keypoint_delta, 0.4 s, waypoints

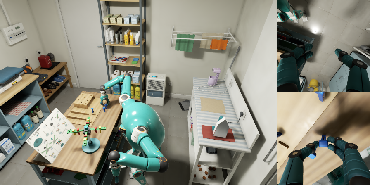R -413 1313 1605, 0 100 1, 83 -1 55, 21, tips 0 -20 146, 12 18 147, -12 18 147. L -164 1159 633, -1 100 -1, 13 -1 -99, 59, tips 0 39 145, 12 -37 146, -12 -37 146. Base. Camera 2201, -1 58 81, 100 2 0

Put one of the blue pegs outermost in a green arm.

R500479500514499510486499491t500513495i500489496m500489496 L500500500501500496499500504t500500500i500500500m500500500 B500500500
